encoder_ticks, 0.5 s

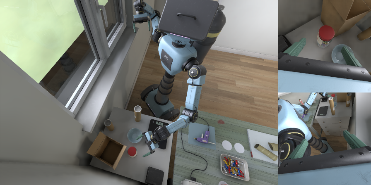R joints 100 122 -52 135 -19 83 -31, 154 -302 467, 29 77 -57, 90 -42 -11, 110. L joints 26 37 -1 88 -138 68 -7, 589 439 146, 72 -7 -69, -10 -99 0, 110. Torso joints 272. Camera 676 542 1094, -27 -45 -85, -87 50 1
3181,3440,1455,3582,1829,2994,1701,110,2340,2470,2041,3051,477,2820,1974,110,272

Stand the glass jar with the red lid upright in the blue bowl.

3184,3445,1460,3572,1841,3015,1698,110,2344,2467,2037,3042,475,2816,1971,110,272
